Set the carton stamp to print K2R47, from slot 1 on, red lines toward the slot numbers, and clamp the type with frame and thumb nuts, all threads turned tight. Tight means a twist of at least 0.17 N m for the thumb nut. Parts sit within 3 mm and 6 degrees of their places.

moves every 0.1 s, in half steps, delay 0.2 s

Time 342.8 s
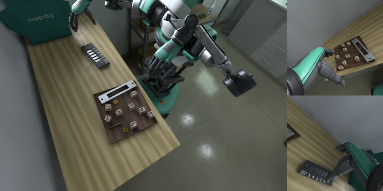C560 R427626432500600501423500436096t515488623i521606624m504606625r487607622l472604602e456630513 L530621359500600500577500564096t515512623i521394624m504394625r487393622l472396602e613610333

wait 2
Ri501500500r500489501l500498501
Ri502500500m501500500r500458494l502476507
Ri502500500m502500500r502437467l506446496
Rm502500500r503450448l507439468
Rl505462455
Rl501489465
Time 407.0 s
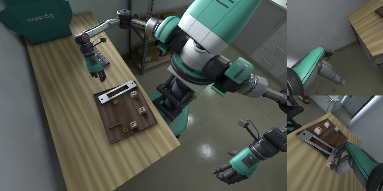C560 R450670379500600500549500413026t515527624i524567625m507568625r490542556l478542551e484628466 L602653258500600500572500569096t515512623i521394624m504394625r487393622l472396602e690624318

R473500582500566500500
R473500582500566500500
R473498582500566500500
R473498582500566500500e561462536
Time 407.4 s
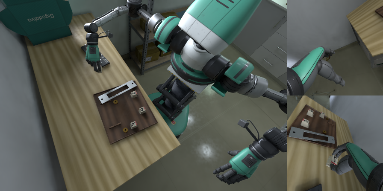C560 R444670397500600500501500400026t515527624i524567625m507568625r490542556l478542551e498617482 L602653258500600500572500569096t515512623i521394624m504394625r487393622l472396602e690624318

R473500582500564500500
R472502581500564500500
R473508579502560499500
R475512575500550500500
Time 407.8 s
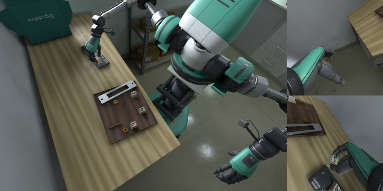C560 R439669415500600500453500412026t515527624i524567625m507568625r490542556l478542551e512608490 L602653258500600500572500569096t515512623i521394624m504394625r487393622l472396602e690624318

R480520556500530500500
R487524535500512500500
R494522518
R498518504
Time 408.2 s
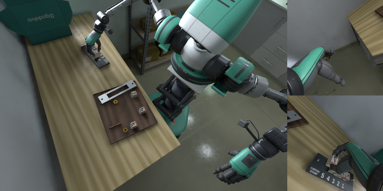C560 R434672431500600500425500434026t515527624i524567625m507568625r490542556l478542551e519601492 L602653258500600500572500569096t515512623i521394624m504394625r487393622l472396602e690624318

R502510499
R502504499
hold
hold
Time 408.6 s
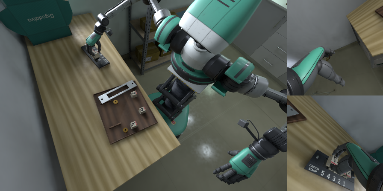C560 R433676433500600500424500435026t515527624i524567625m507568625r490542556l478542551e518602492 L602653258500600500572500569096t515512623i521394624m504394625r487393622l472396602e690624318

R500500500
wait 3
R500512500
R498526501501502502500
R498532501
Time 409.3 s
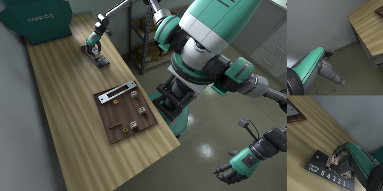C560 R433677433500600500424500435026t515527624i524567625m507568625r490542556l478542551e518602492 L602653258500600500572500569096t515512623i521394624m504394625r487393622l472396602e690624318

R500528500
R500520500
R500512500
R500508500
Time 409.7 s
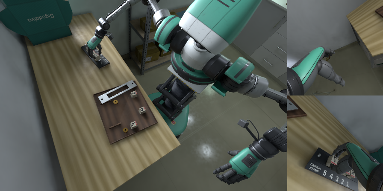C560 R433683433499600500424500435026t515527624i524567625m507568625r490542556l478542551e516603491 L602653258500600500572500569096t515512623i521394624m504394625r487393622l472396602e690624318

R500508500
R500510500
R500510500
R500506500t503520494i498490498r500501500
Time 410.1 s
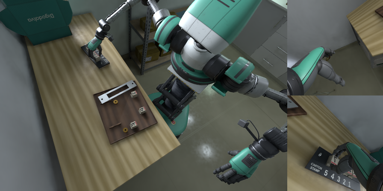C560 R433686433499600500424500435026t515527624i524567625m507568625r490542556l478542551e515603491 L602653258500600500572500569096t515512623i521394624m504394625r487393622l472396602e690624318

R500502500
R500502500
hold
hold
